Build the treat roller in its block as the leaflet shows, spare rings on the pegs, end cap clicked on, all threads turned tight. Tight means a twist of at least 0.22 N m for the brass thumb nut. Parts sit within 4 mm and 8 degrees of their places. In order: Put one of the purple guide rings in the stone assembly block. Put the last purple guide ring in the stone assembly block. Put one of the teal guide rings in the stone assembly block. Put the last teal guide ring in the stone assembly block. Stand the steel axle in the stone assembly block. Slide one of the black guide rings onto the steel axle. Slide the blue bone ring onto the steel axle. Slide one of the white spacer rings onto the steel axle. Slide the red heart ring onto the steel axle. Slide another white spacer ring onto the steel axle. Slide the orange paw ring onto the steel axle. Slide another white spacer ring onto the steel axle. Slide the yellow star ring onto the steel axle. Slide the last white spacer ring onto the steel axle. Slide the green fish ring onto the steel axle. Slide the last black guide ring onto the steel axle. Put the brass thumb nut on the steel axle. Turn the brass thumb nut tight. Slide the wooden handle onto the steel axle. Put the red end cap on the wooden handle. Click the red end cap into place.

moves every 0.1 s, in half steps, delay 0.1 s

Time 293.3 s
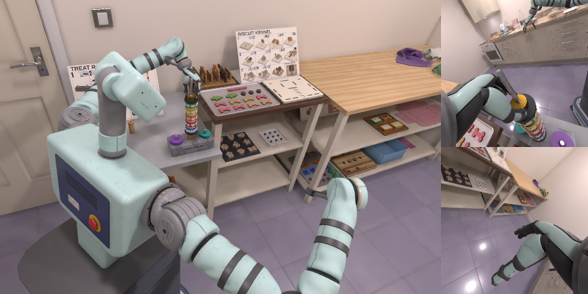C541 R596671377500600500563500578081t513490603i518589604m503590605e547652299 L482664517492593464404502527017t512481604i512441605m506463553e407644501

L490498499499418498500t501501500i500498500
L490498499501412497500t502502500i500498500
L492498498502410499500t501502500i500498500
L494498497500410500500t500505500i500495500m500501504
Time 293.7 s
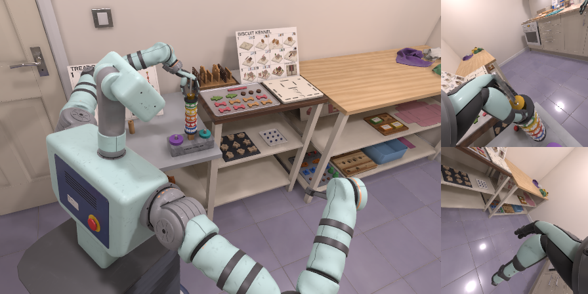C541 R595670377500600500563500578081t513490603i518589604m503590605e547652299 L481664517514593467406502467021t513483604i512438605m506463553e388644501

L495498496500410500500i500494500m500501506
L494496494500410500500i500497500m500502506
L495496496500410500500m500500505
L496496497499410498500m500500504
